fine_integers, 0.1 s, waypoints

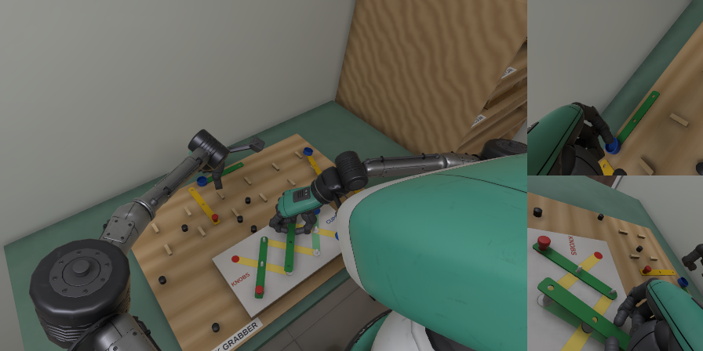R 409 -93 848, -5 5 -100, 65 76 0, 6, tips 18 31 107, 18 60 108, 7 45 62, -10 42 56, -22 42 51. L 633 -25 886, 0 0 -100, -94 35 0, 19, tips 17 -23 107, 17 -71 108, 7 -44 74, -10 -40 66, -22 -39 59. Base. Camera 109 220 1502, 54 -41 -73, -59 -81 2
40907,-9344,84784,-10578,-28847,-463,589,1813,3145,10702,1810,5997,10771,657,4471,6230,-1042,4199,5619,-2194,4195,5095,63328,-2470,88650,-17868,25790,-41,1882,1707,-2338,10680,1703,-7053,10770,661,-4387,7430,-969,-4040,6591,-2164,-3891,5935,0,0,0

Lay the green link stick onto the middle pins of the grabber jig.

41074,-9472,84388,-9900,-29311,61,0,1815,3669,10398,1933,5324,10448,657,4473,6221,-957,4071,5781,-2121,4106,5138,63289,-2464,88691,-17972,25737,-20,1837,1711,-2316,10730,1705,-7058,10766,663,-4338,7304,-971,-4043,6519,-2128,-3913,5842,0,28,0
